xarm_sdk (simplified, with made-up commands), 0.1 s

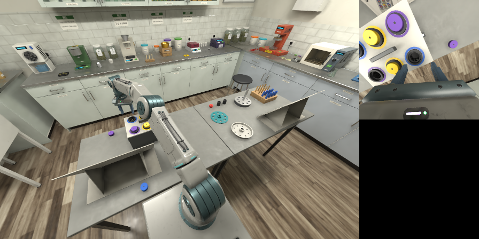R 732 179 1059, -4 1 -100, 37 93 -1, 62. Base. Camera -3 116 1622, 64 -30 -71, -42 -91 0
arm.set_servo_cartesian([731.9, 178.6, 1058.8, -179.7, -2.6, 158.5])
arm.set_gripper_position(481)
base.move(0.0, 0.0, 0.0)

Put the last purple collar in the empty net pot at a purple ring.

arm.set_servo_cartesian([743.1, 229.6, 1050.6, -179.9, 5.0, 163.5])
